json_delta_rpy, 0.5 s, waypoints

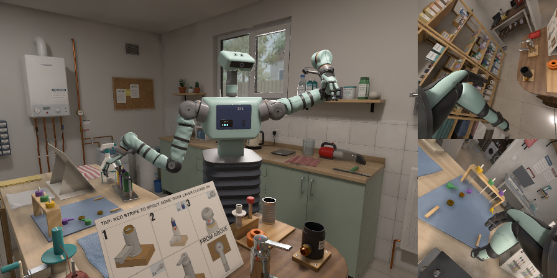R 31 -650 159, -2 -1 -100, 48 -87 0, 54, tips 13 6 105, 18 73 105, 3 72 105. L 318 366 561, 0 0 -100, -100 0 0, 81, tips 13 10 103, 18 -89 104, 3 -90 105. Base. Camera 1360 -246 571, -98 9 -17, 9 100 -1

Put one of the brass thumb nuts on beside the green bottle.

{"right": {"position": {"x": 166.8, "y": -26.4, "z": -97.5}, "rotation": {"roll": 0.8, "pitch": -1.0, "yaw": 1.8}, "thumb": {"thumb_x": 0.0, "thumb_y": 0.1, "thumb_z": 0.0}, "index": {"index_x": 0.0, "index_y": -0.2, "index_z": 0.0}, "middle": {"middle_x": 0.0, "middle_y": -0.1, "middle_z": 0.0}}, "left": {"position": {"x": 0.2, "y": 0.1, "z": -0.4}, "rotation": {"roll": 0.0, "pitch": -0.1, "yaw": 0.0}}}
